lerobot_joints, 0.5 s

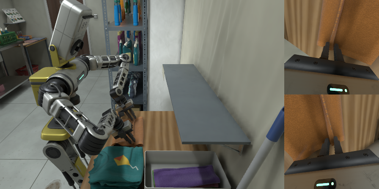R joints 71 41 -108 128 -153 73 8, 376 -102 856, 50 12 -86, 86 3 51, 16. L joints 86 38 -125 131 -151 71 24, 368 125 857, 50 -5 -86, -86 -3 -50, 16. Torso joints 443. Base. Camera 462 -931 1559, -3 89 -45, 100 3 -1
{"right_j1.pos": 70.7, "right_j2.pos": 41.5, "right_j3.pos": -107.8, "right_j4.pos": 128.5, "right_j5.pos": -153.0, "right_j6.pos": 73.0, "right_j7.pos": 8.0, "right_grip.pos": 14, "left_j1.pos": 86.3, "left_j2.pos": 37.7, "left_j3.pos": -125.4, "left_j4.pos": 130.8, "left_j5.pos": -151.2, "left_j6.pos": 70.6, "left_j7.pos": 24.5, "left_grip.pos": 14, "t1.pos": 442.9, "forward.pos": 0.0, "left.pos": 0.0, "turn_left.pos": 0.0}

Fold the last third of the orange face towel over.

{"right_j1.pos": 69.3, "right_j2.pos": 41.8, "right_j3.pos": -108.4, "right_j4.pos": 132.4, "right_j5.pos": -154.9, "right_j6.pos": 76.3, "right_j7.pos": 10.0, "right_grip.pos": 14, "left_j1.pos": 84.9, "left_j2.pos": 38.1, "left_j3.pos": -125.6, "left_j4.pos": 134.9, "left_j5.pos": -153.0, "left_j6.pos": 74.2, "left_j7.pos": 26.6, "left_grip.pos": 14, "t1.pos": 443.0, "forward.pos": 0.0, "left.pos": 0.0, "turn_left.pos": 0.0}
